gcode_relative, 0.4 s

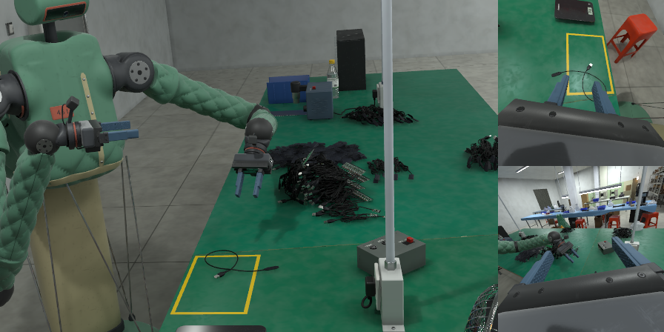R 601 -41 465, 30 95 -7, 95 -30 5, 110. L 617 292 193, 42 -62 -66, -84 -54 -3, 44. Camera 2039 -727 888, -76 56 -33, 61 79 -9

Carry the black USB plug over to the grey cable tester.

T1 G91 G1 X0.6 Y0.8 Z-0.4
T2 G91 G1 X27.5 Y-66.9 Z-63.7 A9.8 B5.6 C-12.3 S44.4
